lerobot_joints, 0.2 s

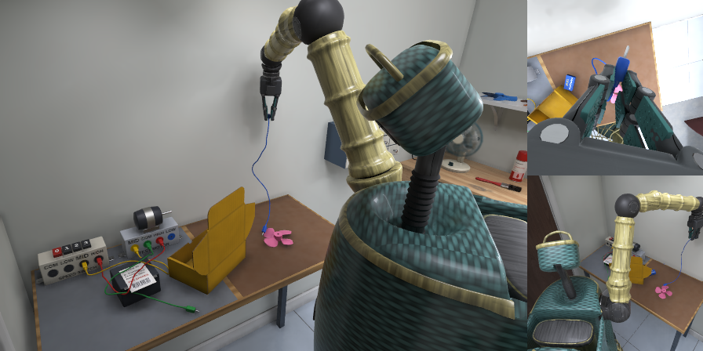R joints 155 3 -57 93 20 -65 8, 554 -707 467, 4 -10 -99, -93 -36 0, 13. Torso joints 661. Base. Camera 142 582 820, 29 -86 -42, -94 -33 3
{"j1.pos": 154.9, "j2.pos": 3.1, "j3.pos": -56.7, "j4.pos": 92.9, "j5.pos": 19.5, "j6.pos": -64.9, "j7.pos": 7.8, "grip.pos": 12, "t1.pos": 660.5, "forward.pos": 0.0, "left.pos": 0.0, "turn_left.pos": 0.0}

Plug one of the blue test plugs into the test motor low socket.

{"j1.pos": 154.1, "j2.pos": 2.1, "j3.pos": -54.9, "j4.pos": 95.3, "j5.pos": 20.7, "j6.pos": -62.5, "j7.pos": 7.7, "grip.pos": 0, "t1.pos": 661.3, "forward.pos": 0.1, "left.pos": 0.0, "turn_left.pos": 0.0}
